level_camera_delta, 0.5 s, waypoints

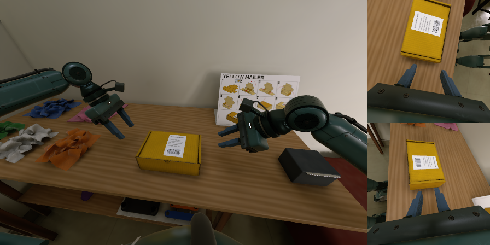R 130 288 295, -59 72 37, 12 -37 92, 30. L -214 288 347, 42 91 -6, -14 0 -99, 59. Base. Camera 457, 0 59 80, 100 0 0

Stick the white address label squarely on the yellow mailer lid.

R500500500501500499500 L489498500500499501500 B500500500
